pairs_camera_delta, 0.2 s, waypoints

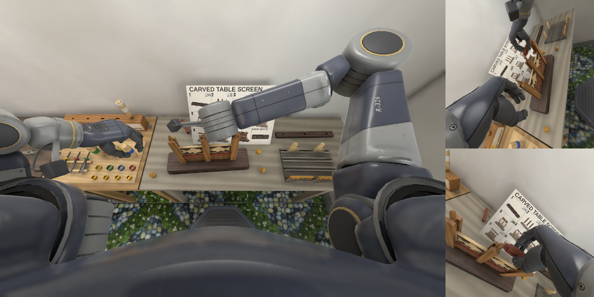R -28 -60 530, 2 45 89, -8 -89 45, 13, tips 15 34 125, 24 62 125, 7 62 126, -10 42 56, -22 42 51. L -274 7 451, 0 47 88, -72 61 -32, 19, tips 15 -30 125, 24 -64 125, 7 -64 126, -10 -40 66, -21 -39 59. Base. Head 0 62. Camera 713, 0 -47 -88

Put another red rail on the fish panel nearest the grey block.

R: position x=+0 y=+7 z=+14 grip=-13 thumb thumb_x=+2 thumb_y=+16 thumb_z=-5 index index_x=-1 index_y=-6 index_z=-2 middle middle_x=-1 middle_y=-7 middle_z=-3 ring ring_x=+0 ring_y=+0 ring_z=+1 little little_x=+1 little_y=+0 little_z=+0 | L: position x=+0 y=+0 z=+0 grip=-1 thumb thumb_x=+0 thumb_y=+0 thumb_z=+0 index index_x=+0 index_y=+0 index_z=+0 middle middle_x=+0 middle_y=+0 middle_z=+0 ring ring_x=+0 ring_y=+0 ring_z=+0 little little_x=+0 little_y=+0 little_z=-1 | base forward=+0 left=+0 turn_left=+0.0
